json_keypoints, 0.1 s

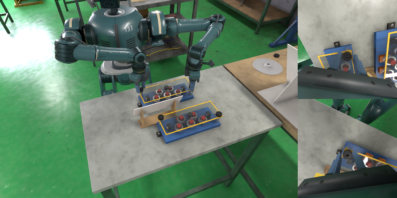R 278 87 947, 0 0 -100, -73 69 0, 36. L 303 359 946, -1 1 -100, 97 -22 -1, 36. Base. Camera 1044 48 1656, -69 7 -72, 14 99 -3
{"right": {"points": [279.0, 86.7, 1067.4, 298.9, 67.3, 947.4, 258.1, 105.8, 947.5]}, "left": {"points": [304.2, 357.9, 1066.4, 330.5, 352.9, 946.1, 275.8, 365.3, 946.7]}, "base": [0.0, 0.0, 0.000]}

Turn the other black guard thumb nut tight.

{"right": {"points": [278.8, 86.5, 1066.9, 305.6, 79.7, 946.8, 251.2, 93.5, 947.0]}, "left": {"points": [303.4, 357.8, 1066.2, 330.0, 366.8, 946.2, 276.1, 351.1, 946.2]}}
